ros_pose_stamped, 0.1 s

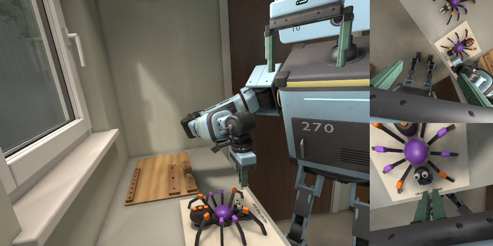R 354 -213 897, -1 0 -100, -66 -75 0, 7. L 431 -33 1271, 0 0 -100, 0 -100 0, 110. Base. Camera 888 70 1290, -69 -68 -27, -67 73 -12
right_pose: {position: {x: 0.3540, y: -0.2127, z: 0.8973}, orientation: {x: 0.936, y: -0.352, z: -0.003, w: 0.000}}
right_gripper: {position: 0.0066}
left_pose: {position: {x: 0.4311, y: -0.0327, z: 1.2712}, orientation: {x: -1.000, y: -0.001, z: 0.001, w: 0.001}}
left_gripper: {position: 0.1100}
base: {forward: 0.0000, left: 0.0000, turn_left: 0.000}

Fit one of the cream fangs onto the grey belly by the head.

right_pose: {position: {x: 0.3548, y: -0.2023, z: 0.8718}, orientation: {x: 0.936, y: -0.352, z: -0.005, w: -0.003}}
right_gripper: {position: 0.0000}
left_pose: {position: {x: 0.4307, y: -0.0332, z: 1.2717}, orientation: {x: -1.000, y: -0.001, z: 0.000, w: 0.000}}
